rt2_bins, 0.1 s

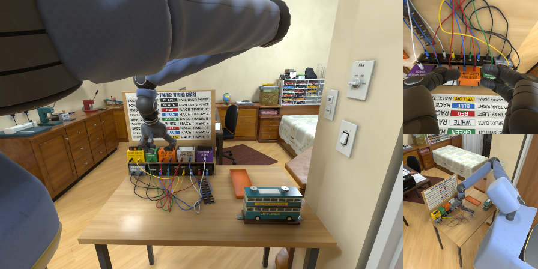R 705 -256 213, 45 -3 -89, 9 100 1, 40, tips 0 -32 159, 15 30 160, -15 30 160. Base. Camera -122 -425 556, 95 -4 -31, -5 -100 -2

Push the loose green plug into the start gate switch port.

0 127 125 130 128 125 127 189 128 128 128 128 128 128 128 128 128 128 128 128
